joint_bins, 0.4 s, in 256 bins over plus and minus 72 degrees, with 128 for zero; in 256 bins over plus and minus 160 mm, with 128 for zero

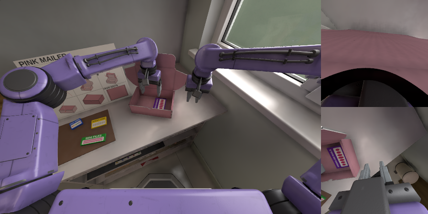R joints 148 31 42 107 -27 -82 83, 476 -155 120, 8 -2 -100, -17 -99 0, 30. L joints 113 20 77 80 -33 -108 77, 537 49 108, 0 0 -100, -26 -97 0, 77. Torso joints 590. Base. Head 0 52. Camera 125 -1 500, 62 0 -78, 0 -100 0

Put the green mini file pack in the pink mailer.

128 128 128 128 128 128 128 82 124 156 133 140 123 120 94 210 127 128 128 128 128 128
